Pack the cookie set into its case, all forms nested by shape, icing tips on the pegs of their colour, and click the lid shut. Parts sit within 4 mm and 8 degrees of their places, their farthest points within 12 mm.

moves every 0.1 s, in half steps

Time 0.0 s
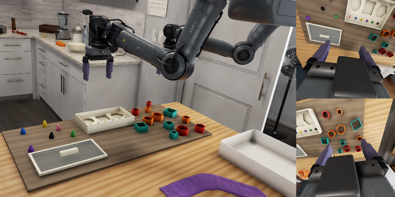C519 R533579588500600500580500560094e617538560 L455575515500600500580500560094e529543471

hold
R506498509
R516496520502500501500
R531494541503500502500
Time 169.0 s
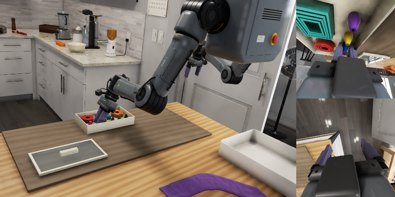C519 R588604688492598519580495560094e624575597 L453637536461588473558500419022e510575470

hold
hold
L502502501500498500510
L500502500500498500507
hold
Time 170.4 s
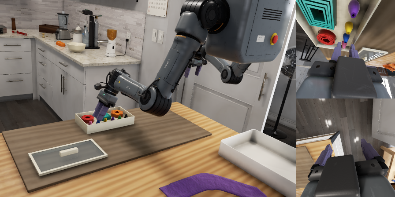C519 R588604688492598519580495560094e624575597 L452628534464590474559500419028e514577470

L484460431511500483500
L480482412511500486500
L475494404510500488500
L475500404508500486500
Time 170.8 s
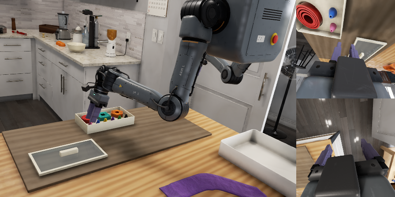C519 R588604687492598519580495560094e624575597 L448624515475595483559500419028e531582472

L474500406508500486500
L474500406510500488500
L474500406510500488500
L476500407508498486500
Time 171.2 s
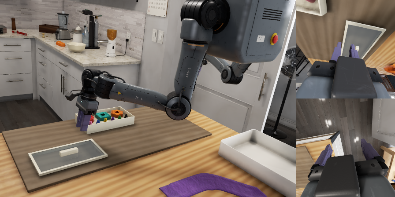C519 R588604688492598519580495560094e624575597 L443625494486599490559501419028e537584484

L476502407508498486500
L474504406508500486500
L477512420508500486500
L482522442508500486500
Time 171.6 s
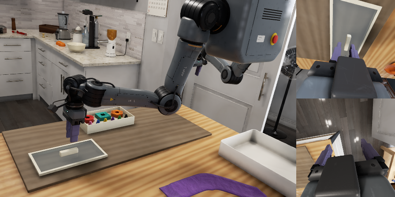C519 R588604687491598519580495560094e624575597 L438627475497600498559500419028e527582491

L490528468506500490500
L496524488
L498516499
hold
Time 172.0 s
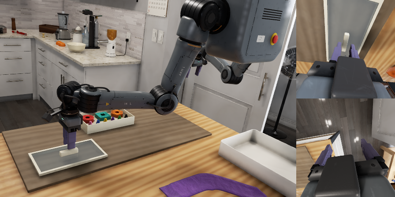C519 R588604688492598519580495560094e624575597 L437632472500600500559500419028e523582489

hold
hold
hold
L497524501502500501500
L496546502503500499500
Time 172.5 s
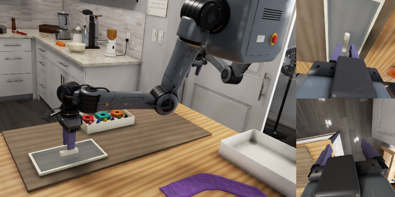C519 R588604688492598519580495560094e624575597 L437634472500600500559500419028e523582488

L498542499
L498524499
L500510500
hold
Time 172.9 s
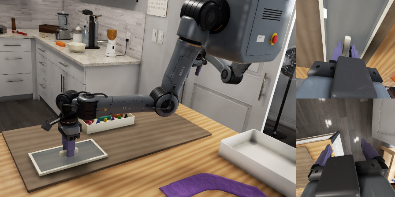C519 R588604688492598519580495560094e624575597 L437640472500600501559500419028e523582485

hold
L500500500500500500471
hold
hold
hold
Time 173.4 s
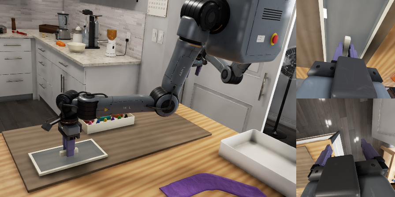C519 R588604688492598519580495560094e624575597 L437640472500600501559500419016e523582485

hold
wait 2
L499498502
L499492502
L500478500
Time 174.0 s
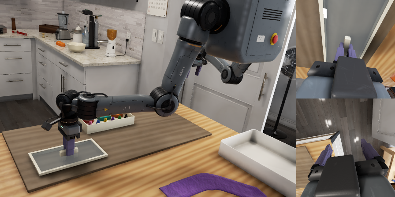C519 R588604688492598519580495560094e624575597 L437640472500600501559500419015e523582485

L500464500
L500446500
L500434504
L506430528e503498540
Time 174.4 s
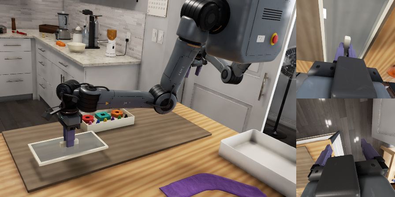C519 R588604688492598519580495560094e624575597 L437629473500600501559501419015e521581492

L516436557e516500543
L525460584e527502540
L528484598e534504533
L528496602e536504525
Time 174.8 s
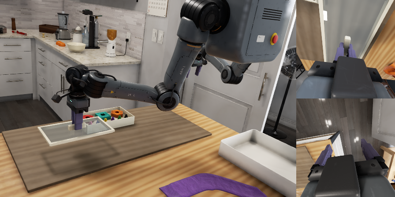C519 R588604688492598519580495560094e624575597 L442619489500600500559500419015e527582500

L528500602e533504518
L528500602500500500500e530502516
L530500603
L530500603
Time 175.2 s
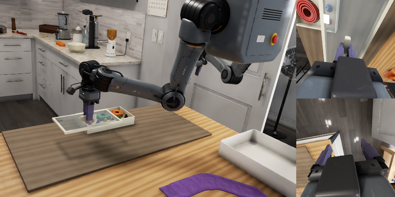C519 R588604688492598519580495560094e624575597 L448619512500600500559500419015e534582503

L528500602
L528500602
L528500602
L528502602
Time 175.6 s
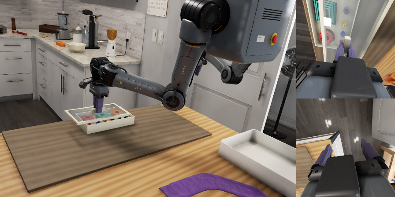C519 R588604688492598519580495560094e624575597 L455619535500600500559500419015e536582505

L527504600
L522512582
L515522559
L508522529
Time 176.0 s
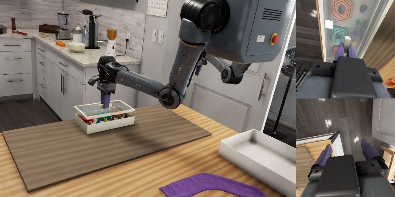C519 R588604688492598519580495560094e624575597 L460622553500600500559500419015e533582506

L502518508
L500514500
L500510500
hold
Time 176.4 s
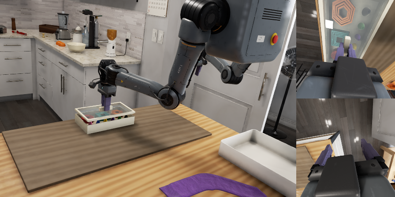C519 R588604688492598519580495560094e624575597 L460626554500600500559500419015e533582505

hold
hold
L501506498
L502514497
L501516498499502502500
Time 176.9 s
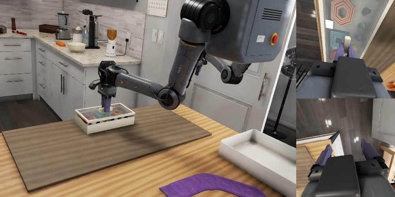C519 R588604688492598519580495560094e624575597 L460628554500600500559500419015e533582504

L500512500
L498510499500500500500
L498510499
L500510500
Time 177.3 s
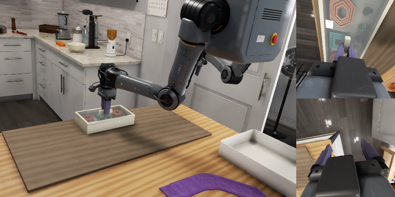C519 R588604688492598519580495560094e624575597 L460630554500600500559500419015e532582503

L501512498
L501516498
L501518498
L501520498
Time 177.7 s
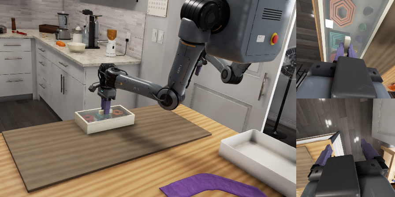C519 R588604688492598519580495560094e624575597 L460630554500600500559500419015e532582503

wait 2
L501514498
L500508500
L498502499
L498498499
L498496499
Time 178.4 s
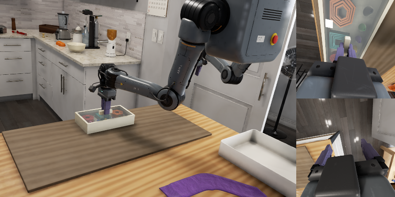C519 R588604688492598519580495560094e624575597 L460630554500600500559500419015e532582503

hold
hold
L500498500
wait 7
L500500500500500500529
hold
hold
hold
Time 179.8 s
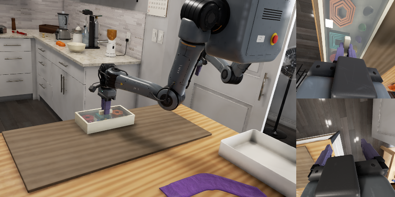C519 R588604688492598519580495560094e624575597 L460630554500600500559500419015e532582503

hold
hold
hold
hold
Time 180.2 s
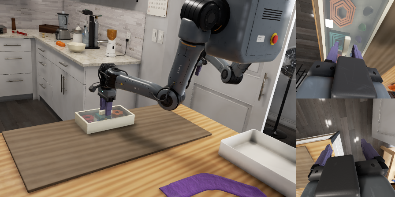C519 R588604688492598519580495560094e624575597 L460630554500600500559500419044e532582503

L500496500
L500482500
L500462500502500501500
L496436502506500509500
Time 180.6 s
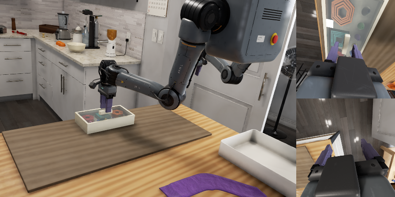C519 R588604688492598519580495560094e624575597 L460624554498600501559502419044e533582504

L495418504513500517500
L495408504518500523500
L495410504520500524500
L495432504514500518500
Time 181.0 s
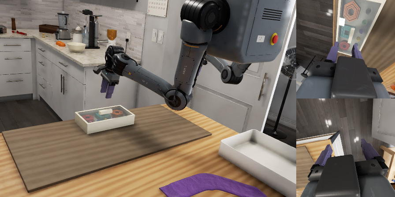C519 R588604688492598519580495560094e624575597 L459605555481597514557523421044e540582506

L496458502509500513500
L497482501
L500496500
hold
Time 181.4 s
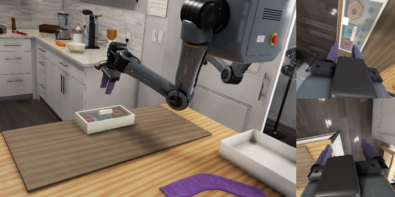C519 R588604688492598519580495560094e624575597 L459601555478596517556527421044e541582506

hold
hold
hold
hold
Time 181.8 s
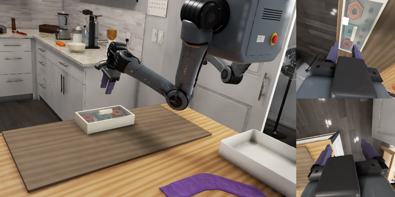C519 R588604688492598519580495560094e624575597 L459601555478596517556527421044e541582506

hold
